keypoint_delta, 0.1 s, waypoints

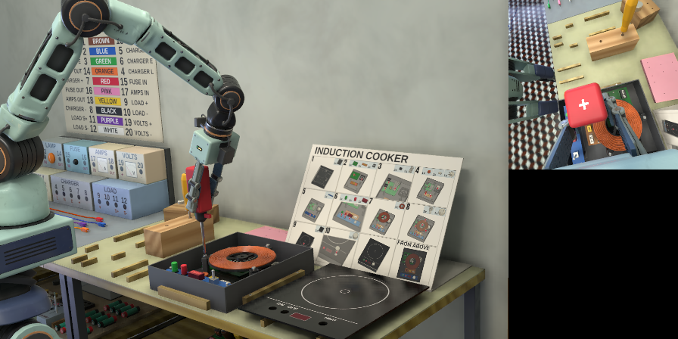R -154 426 1659, -30 91 28, 68 0 74, 41. Base. Camera 613, -1 21 98, 100 7 0

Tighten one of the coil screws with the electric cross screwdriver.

R500512500510500509492500490 B500500500
